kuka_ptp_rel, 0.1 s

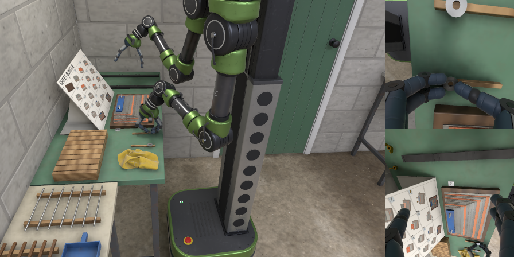R joints 61 14 113 52 -97 146, 411 -544 990, 25 22 -94, -97 3 -25, 126, tips 0 -75 145, 12 74 147, -12 74 146. L joints -62 -3 107 -34 -82 -123, 321 -99 808, 1 0 -100, 100 -6 1, 11, tips 0 15 129, 12 -13 131, -12 -13 131. Torso joints 622. Base. Camera 336 1022 1583, -16 -81 -56, -99 16 5

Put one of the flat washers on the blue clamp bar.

L: PTP_REL {A1 -0.02, A2 0.08, A3 0.73, A4 0.05, A5 -0.68, A6 -0.44}
L: GRIP(0.0)
